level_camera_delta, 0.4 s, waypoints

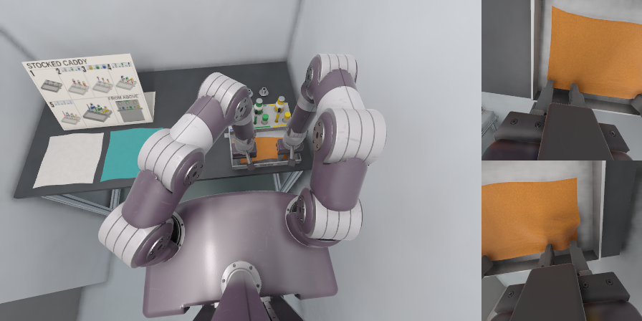R 192 830 386, 0 100 -1, 100 0 10, 33. L 12 829 368, 0 100 0, 100 1 10, 33. Base. Head -6 66. Camera 856, 0 91 41, 100 0 0

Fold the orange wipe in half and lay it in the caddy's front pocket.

R500506501501500500500 L501506501500500500500 B500500500
